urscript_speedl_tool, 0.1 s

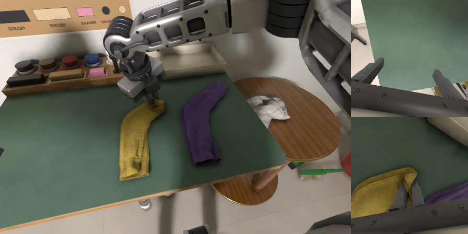R -64 344 370, 18 97 19, 66 -26 71, 11. L -378 261 161, 4 97 25, 99 0 -15, 110. Base. Head -15 48. Camera 1150, 0 74 67, 100 0 0

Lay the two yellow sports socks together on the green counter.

speedl(in_tool([0.001, -0.007, -0.006, -0.26, -0.02, -0.01]), a=5) # right
rq_move(230) # right
speedl(in_tool([0.000, 0.000, 0.000, 0.00, 0.00, 0.00]), a=5) # left
rq_move(0) # left
set_base([0.000, 0.000, 0.00])
set_head([0.00, 0.00])
